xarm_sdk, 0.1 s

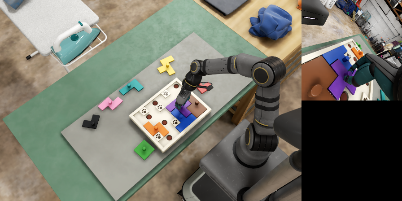R 407 68 60, 4 2 -100, -10 99 2, 5, tips 14 26 104, 14 49 105, 6 38 53. Base. Camera 4 559 1323, 36 -29 -89, -66 -75 -3
arm.set_servo_cartesian([407.4, 67.6, 59.8, 179.1, 2.5, -174.4])
arm.set_gripper_position(54)
arm.move_thumb(13.7, 26.0, 104.2)
arm.move_index(13.7, 49.3, 105.4)
arm.move_middle(5.8, 38.2, 52.9)
base.move(0.0, 0.0, 0.0)

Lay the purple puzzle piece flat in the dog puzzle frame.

arm.set_servo_cartesian([407.2, 67.9, 57.6, 179.1, 2.6, -173.9])
arm.set_gripper_position(0)
arm.move_thumb(14.7, 35.0, 101.2)
arm.move_index(14.7, 41.3, 102.4)
arm.move_middle(5.7, 37.7, 53.2)
base.move(0.0, -0.1, 0.0)
